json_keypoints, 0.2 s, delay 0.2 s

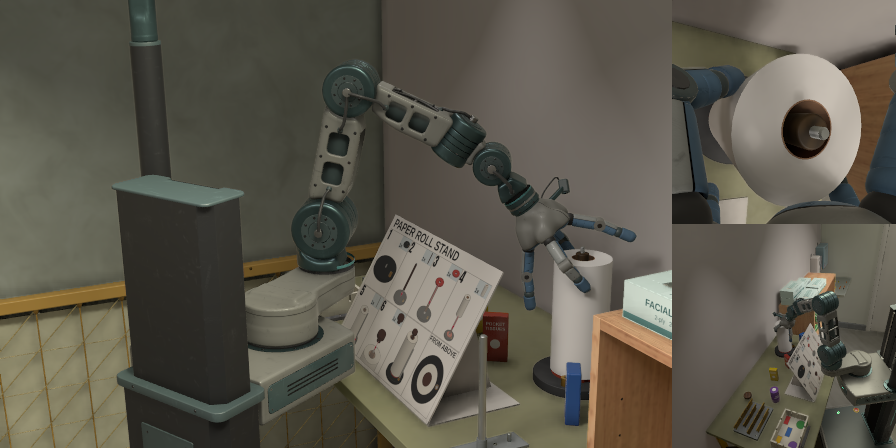R 449 -396 217, 30 -55 -78, -88 -47 -1, 94, tips 0 -55 157, 110 0 148, 0 58 157, -110 0 149. Base. Camera -1121 -1092 808, 75 60 -28, 62 -78 -3
{"arm": {"points": [412.9, -330.6, 310.8, 499.4, -369.2, 217.4, 398.6, -423.5, 216.7], "thumb": [0.0, -55.0, 157.3], "index": [110.2, 0.0, 148.5], "middle": [0.0, 58.4, 157.4], "ring": [-109.9, 0.0, 149.0]}, "base": [0.0, 0.0, 0.000]}

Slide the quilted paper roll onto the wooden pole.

{"arm": {"points": [411.6, -328.4, 313.0, 491.1, -370.8, 219.7, 404.2, -417.7, 219.1], "thumb": [0.0, -51.9, 156.8], "index": [108.1, 0.0, 150.0], "middle": [0.0, 52.3, 157.1], "ring": [-107.6, 0.0, 150.5]}}
